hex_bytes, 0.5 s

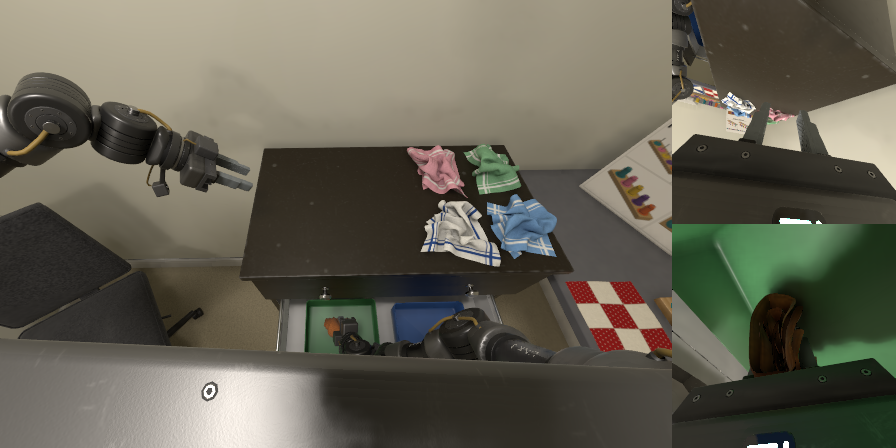R 17 934 193, -21 79 58, -4 58 -81, 26. L -200 417 391, 67 71 21, -30 0 95, 38. Base. Camera 963, 0 84 54, 100 0 0

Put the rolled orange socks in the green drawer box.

8097C0803800800800971800800800800800800A6B800800800
